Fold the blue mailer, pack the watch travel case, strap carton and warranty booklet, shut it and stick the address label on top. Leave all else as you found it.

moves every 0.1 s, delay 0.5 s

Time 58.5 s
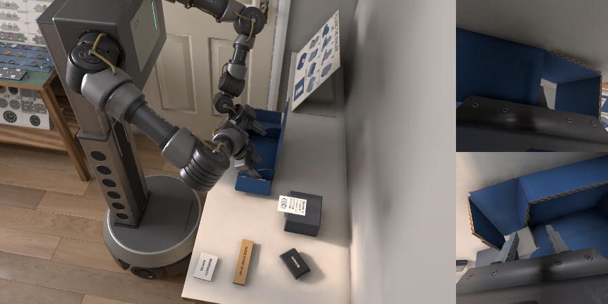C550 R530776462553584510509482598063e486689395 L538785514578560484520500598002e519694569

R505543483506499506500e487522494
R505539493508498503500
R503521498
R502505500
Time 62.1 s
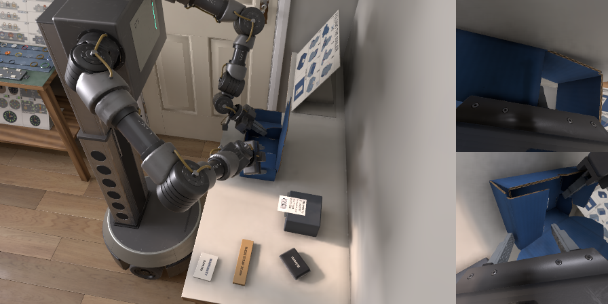C550 R533771468544573552493445583069e474692382 L538785514579559484520500598002e519694568

R500500501501500500490
hold
hold
hold
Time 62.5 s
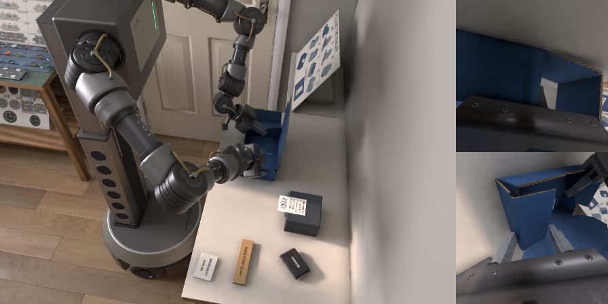C550 R533773466545573552493445583066e473693381 L538785514579560484520500598002e519694568

hold
hold
R501502501492503500495e510495507
R502504502485506500500
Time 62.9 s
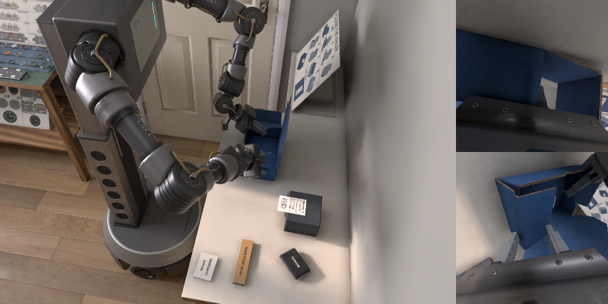C550 R533773466545573552493445583056e473693381 L538785514579560484520500598002e519694568

R503505503482508498500
R502507502481509497500
R502509501481510497500
R503510499481510496500e521507534
R503512498482510495497e518511536
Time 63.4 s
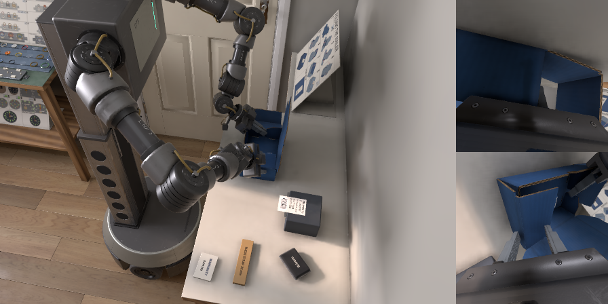C550 R533773466546576546495451587051e474692382 L538785514579560484520500598002e519694568

R503513497483510494494e513517537
R502514495484510494500
R501514494486509493492
R499512491491506495500
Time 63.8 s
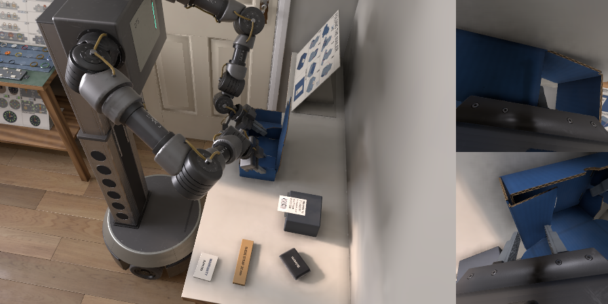C550 R534776467553582519505474596051e482693392 L538785514579560484520500598002e519694568

R498508490496503498488
R498505489
R499504490
hold
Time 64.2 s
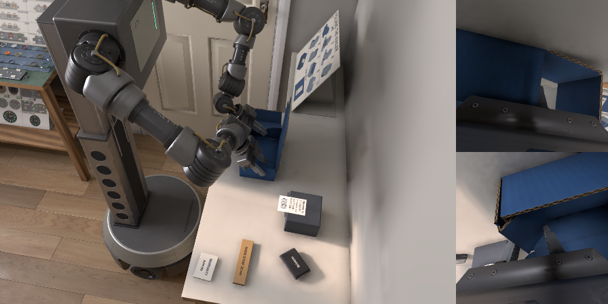C550 R534781465561579493517495598039e487699405 L539785514579560484520500598002e519694568

R501502494499500500487
R501502495
hold
hold
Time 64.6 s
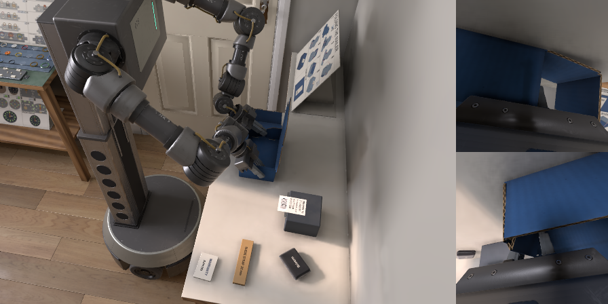C550 R534784463563577487521499598026e487702408 L538785513579560484520500598002e519694568

R502501496499501500492
R502502497
R502504498
R502506498
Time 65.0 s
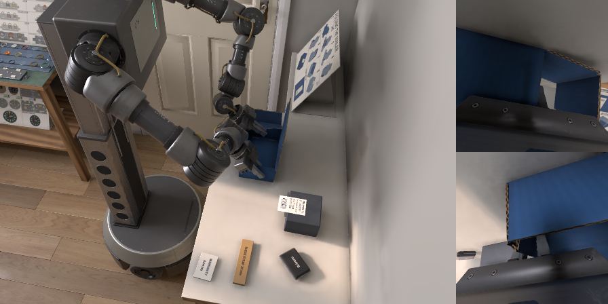C550 R533784462563577488520499598016e487701407 L538785513579560484519500598002e519695568

R501510498
R501515498
R502520499
R501523499
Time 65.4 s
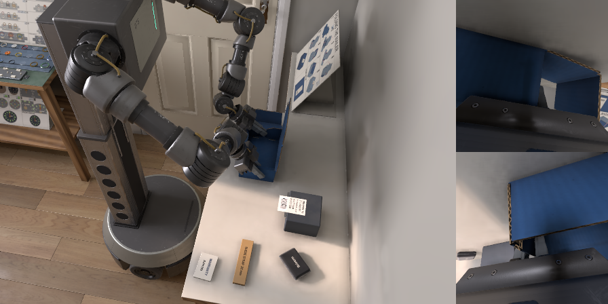C550 R533785462563577488520499598011e487701407 L539785513579560484519500598002e519695568

R502524499
R502520498
R502514498
R504502500500500500500 L503502500500500501500
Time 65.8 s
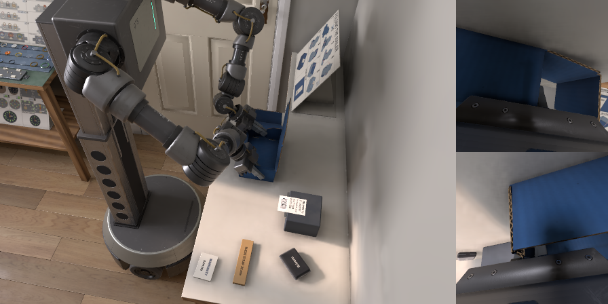C550 R533786461564576487521499598010e487701408 L539785513579560484519500598002e519695568

R504502500
L503502500
R502501499
L501502499
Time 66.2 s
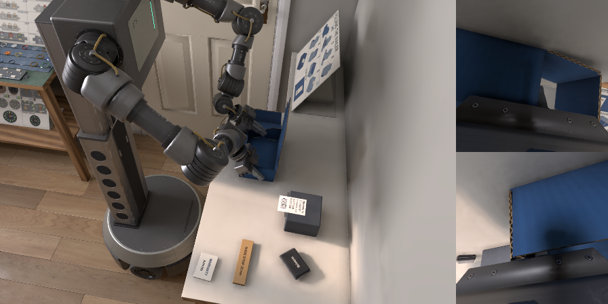C550 R533787462561578488520499598010e487702408 L538785513579560485519500598002e519695568

L501502499500500500524
hold
R502502499499501498496 L502501499501500505527
R502502500499501498508 L503500498503501512500
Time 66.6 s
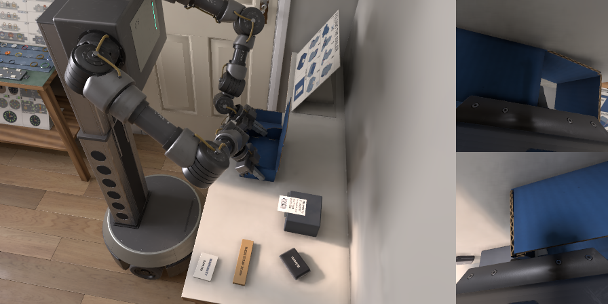C550 R533788462560579489519499598010e486703407 L539785513579560485519500598002e519695569

R502502500 L505497500502503517506e495507539
L505493501500504519500e497500535
L504489501498505519507
L502486501496506519500
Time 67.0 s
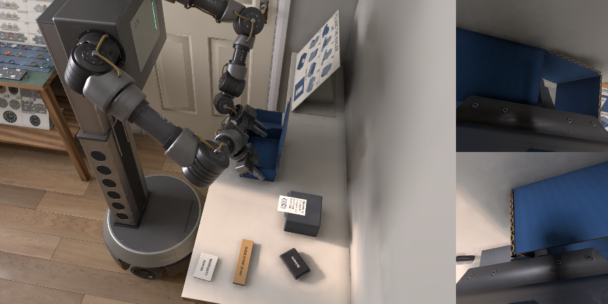C550 R533787462560579489520499598009e486702407 L539785513578560485519500598026e519695569

R502502500500500498500 L501482501494507519513
L501477501492507518500e507473524
L502471508494506517522
L504465518497503516500
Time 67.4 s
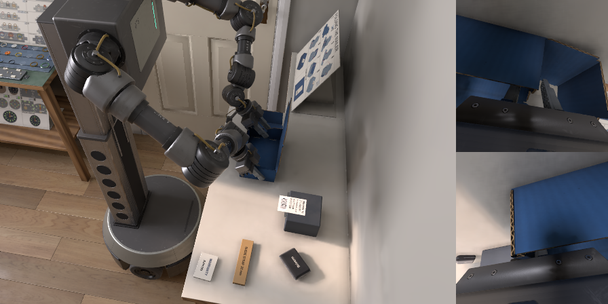C550 R533787461560579488520499598010e486703407 L540783513561577483523504597044e517697582

L509475528502501514516
L514499536507499511500
L516525532505499509500e498501506
L514544518498501508500e493518504
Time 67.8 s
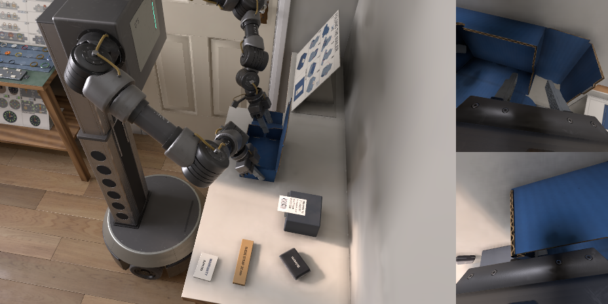C550 R534787461560579488520499598010e486702407 L541776513541587472529517594058e519690592

L509542506494502506500
L504523501
L502506499
hold
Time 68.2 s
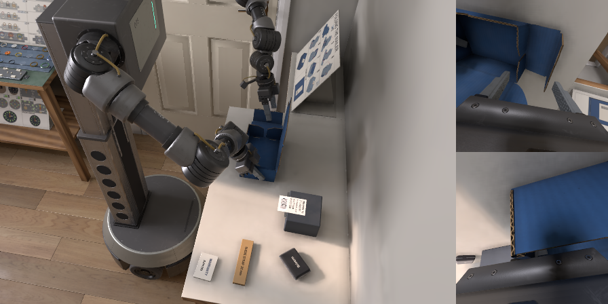C550 R534787461560579488520499598010e486702407 L544768524523593473527521594088e520679600

hold
hold
hold
hold
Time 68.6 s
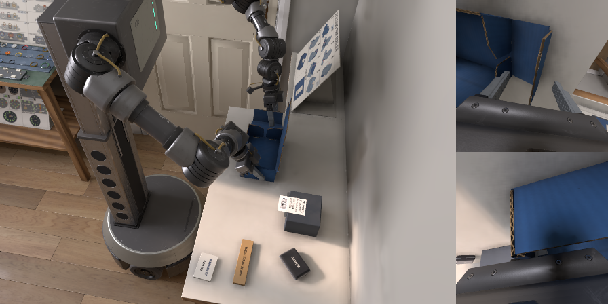C550 R534787461560579488520499598010e486702407 L548781529515594469526527593088e518686601

L500501499
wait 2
L501501500
hold
L500502499499500501500
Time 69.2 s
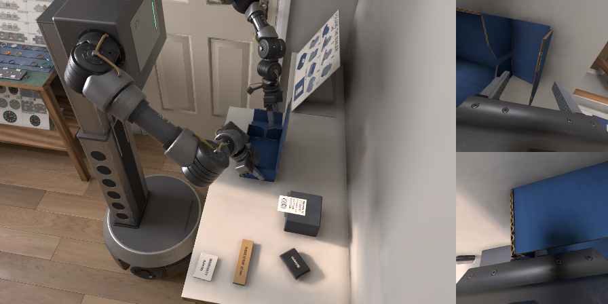C550 R534787461560579488520499598010e486702407 L548782528515594469527527593088e518686601

L499508492493501504500
L498515484487501506500
L497512483488501505500
L497503485492501502500
L498491488494501500500
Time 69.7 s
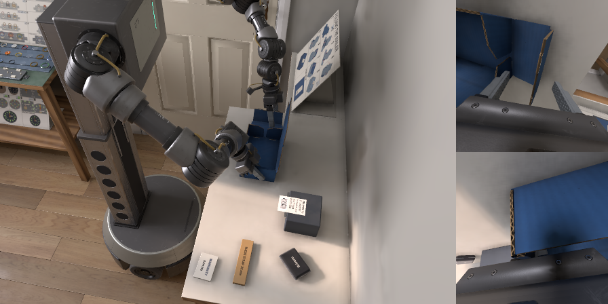C550 R534787461560579488520499598010e486702407 L548782528515594469527527593088e518686601

L498483491495501498500
L497477490495501496500
L496477487494502495500e499493511
L495479483493502494500e498495510
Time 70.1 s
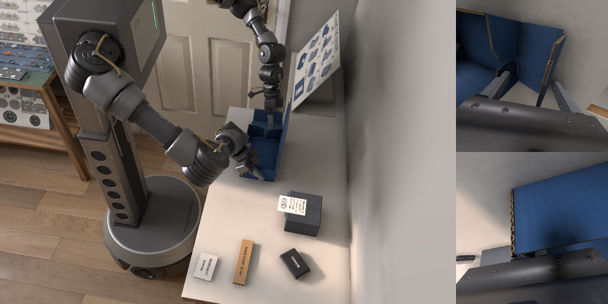C550 R534787461560579488520499598010e486702407 L547786524509590457526540588088e516691600

L494482481492502494500
L494486481492502495500
L495489482492502495500
L495493482492502494500
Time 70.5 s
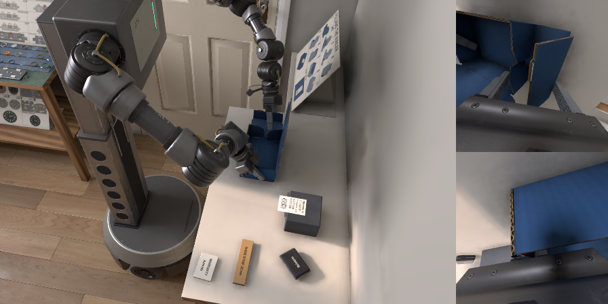C550 R534787461560579488520499598010e486702407 L545779519511586450528546584088e515691603

L495497484493502495492
L497501489496502497500
L500502495499501499488
L502504500
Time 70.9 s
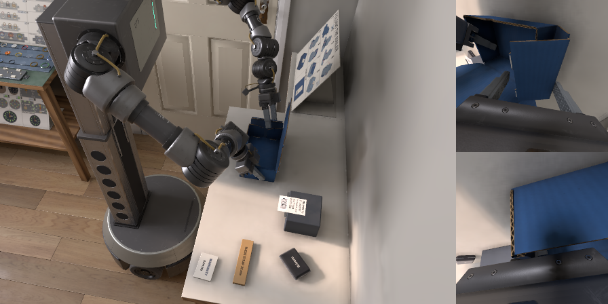C550 R534787461560579488520499598010e486702407 L543772512517579441535552578088e514690607

L503504504500500500490
L504504505
L503504504
L502503502
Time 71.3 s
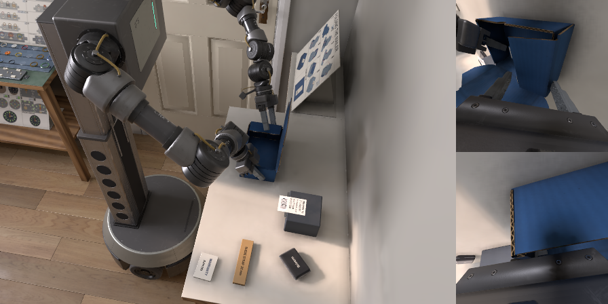C550 R534787461560579488520499598009e486702407 L542771507520573435540555574080e512694607

hold
hold
L501500500500500500490
hold
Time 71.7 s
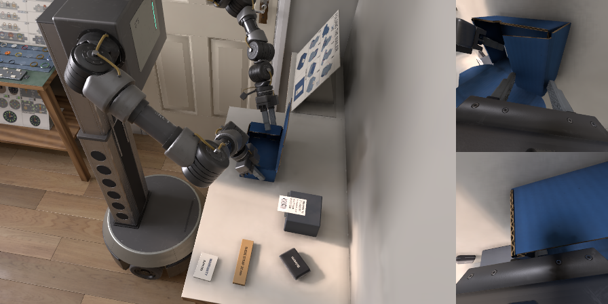C550 R534787461560579488520499598009e486702407 L543772508520573435540555574066e512694607

hold
hold
hold
hold
L500501498503498499495
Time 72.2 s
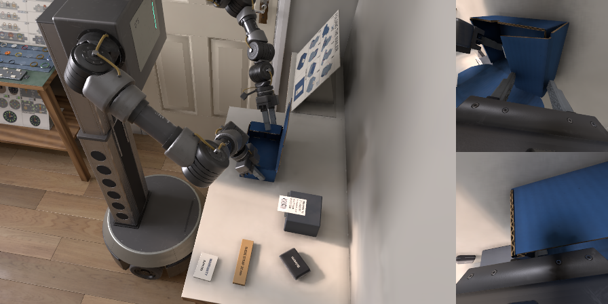C550 R534787461560579488520499598009e486702407 L543773508520573435540555574066e511694608

L499502498506496497500
L498502497508495496500e506497490
L499503497509495496500
L499505497511493494500
L500507497514492491500
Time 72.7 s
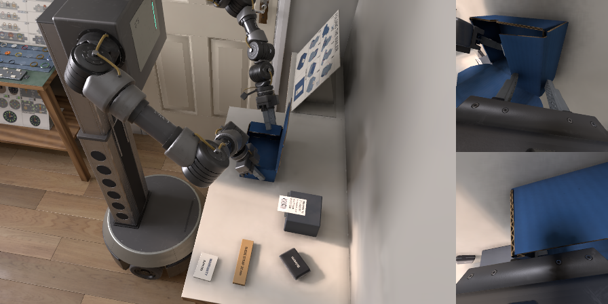C550 R534787461560579488520499598009e486702407 L543773509520573435540555574056e511694608

L500509497515491490500
L501511498515491490497
L502514500514490490500e503510465
L503515501513490489500
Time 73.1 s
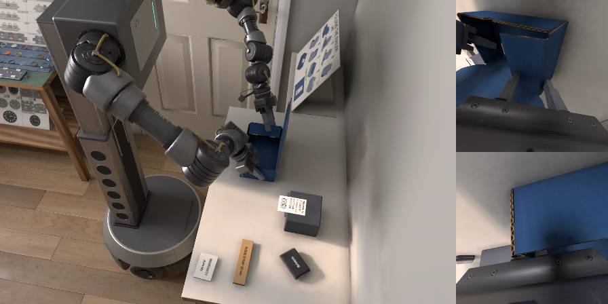C550 R534787461560579488520499598009e486702407 L543773508528578444537545581051e513694604

L503516503511490488496
L503515506510491489490
L503512508506495493500
L502509509502498497487
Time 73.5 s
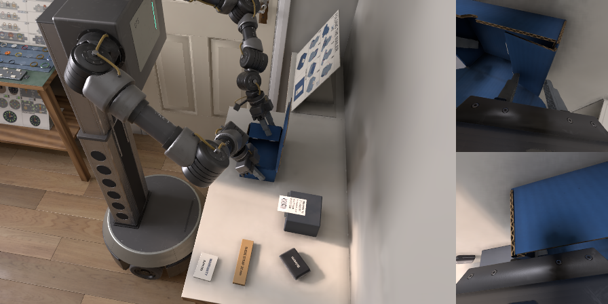C550 R534787461560579488520499598010e486702407 L543776507545583465531522592051e516696593

L503505510
L502504509
hold
L502503505501499500487
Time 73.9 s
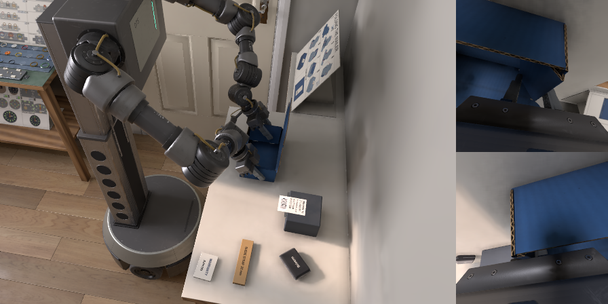C550 R534787461560579488520499598010e486702407 L544781509561578486520502598038e514702581

hold
L501503502501500500500
hold
L501503502501500500492
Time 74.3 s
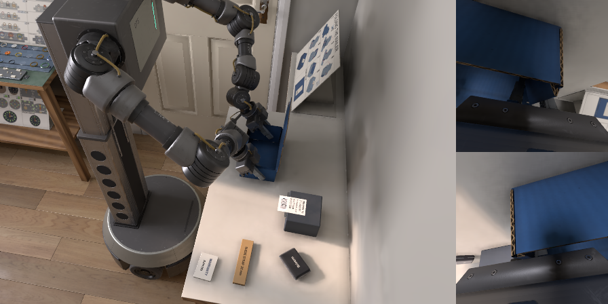C550 R534787462561579489520499598010e486702408 L544784511563577487519501598026e514702582

hold
L500504500
L500506500
L500509499501499500496
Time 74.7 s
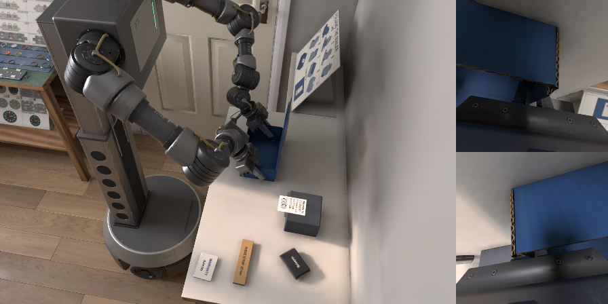C550 R534787462561579489520499598009e486702408 L545784512563577487519501598016e514702582

L500514499501499501504e500502492
L500520498501500501500
L500524498
L500525498
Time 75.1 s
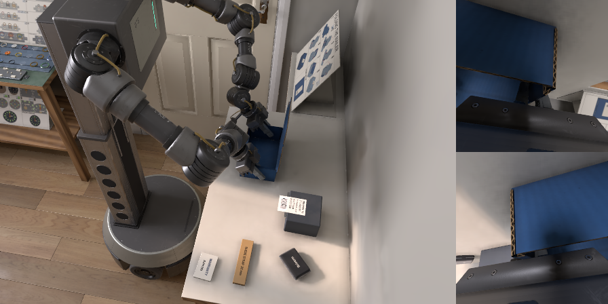C550 R534787462561579489520499598009e486702408 L545784512563577487519501598013e515701583

hold
L501516498500500498507
L501510498
L501504498499499497500
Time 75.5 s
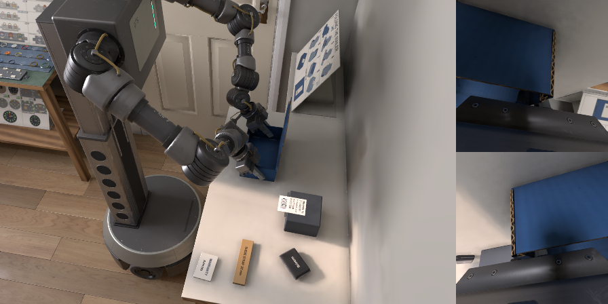C550 R534787462561579488520499598010e487702408 L545786513563576488519500598009e515701581

L502502498
L502502498
hold
hold
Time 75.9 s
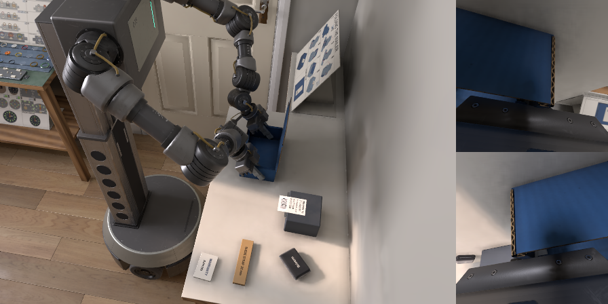C550 R533787462561579488520499598009e486702408 L544788513561578488519500598010e514702581

R502503499
hold
hold
R505501497499500496514 L501500499500499497514
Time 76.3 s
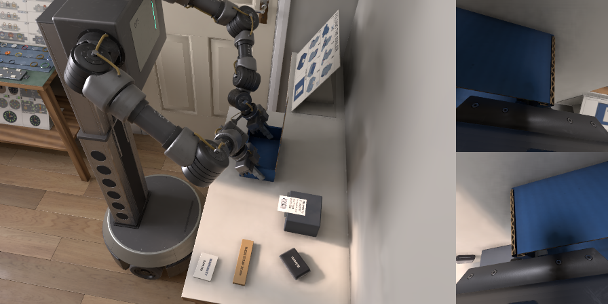C550 R533787462561578488520499598009e486702408 L544788513561579488519500598010e514703582

R508499496499499495525 L501497499499500497524
R507495496501497495500 L501493498496502498500
R502490498505494496520e510474489 L500488499494505500529e510480512
R496481499510491499500e508464478 L497480501490508503500e511472523
R493474500514489502500e499465466 L494474503488510507500e509469533
R492475500513491504500 L493476504489509508500e505474533
